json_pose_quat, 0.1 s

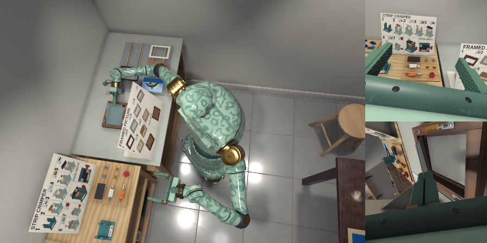R 435 -530 81, 63 60 -50, -32 -39 -86, 1. L 494 137 396, 67 -72 -19, -74 -65 -14, 110. Base. Camera 384 374 1659, -14 -31 -94, -81 59 -7
{"right": {"position": [0.435, -0.530, 0.081], "rotation": [0.452, -0.806, 0.319, -0.210], "gripper": 0.001}, "left": {"position": [0.494, 0.137, 0.396], "rotation": [0.211, 0.683, -0.359, 0.601], "gripper": 0.110}, "base": [0.000, 0.000, 0.000]}

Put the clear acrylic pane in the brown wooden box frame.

{"right": {"position": [0.438, -0.533, 0.079], "rotation": [0.456, -0.802, 0.331, -0.197], "gripper": 0.000}, "base": [0.000, 0.000, 0.001]}
